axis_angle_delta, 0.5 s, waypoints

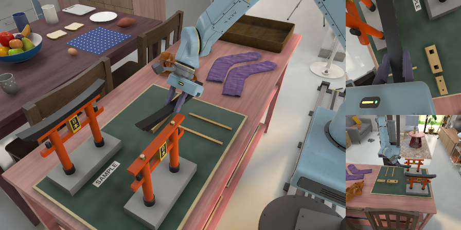R 565 253 182, 10 62 -78, 99 -17 -1, 27. Base. Camera 232 748 660, 41 -63 -66, -85 -52 -3

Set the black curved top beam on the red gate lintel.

position: -3.1 11.9 8.4; rotation: 0.01 -0.03 1.00 7.4; gripper: 0.0
base: 0.0 0.0 0.0
